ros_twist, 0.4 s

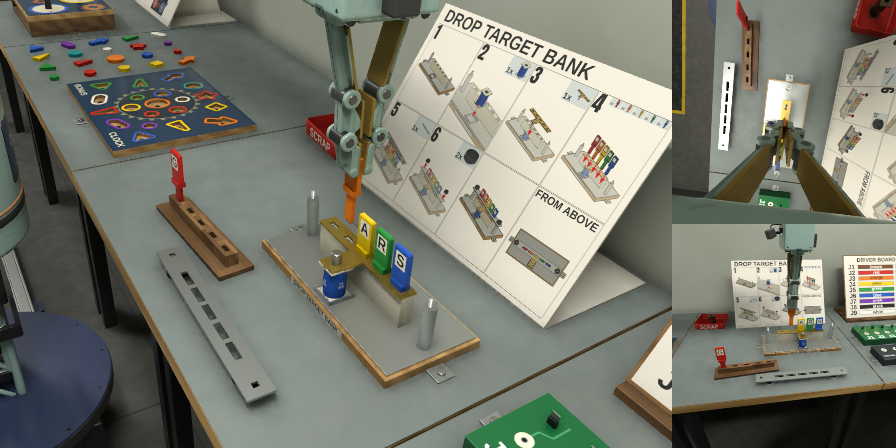R 454 -667 177, -1 1 -100, 100 1 -1, 4. Base. Camera 81 -1218 506, 45 71 -54, 86 -51 6

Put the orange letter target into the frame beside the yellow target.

twist: {linear: {x: 0.001, y: -0.002, z: -0.035}, angular: {x: 0.00, y: 0.00, z: 0.00}}
gripper: {position: 0.000}
cmd_vel: {linear: {x: 0.000, y: 0.000}, angular: {z: 0.000}}
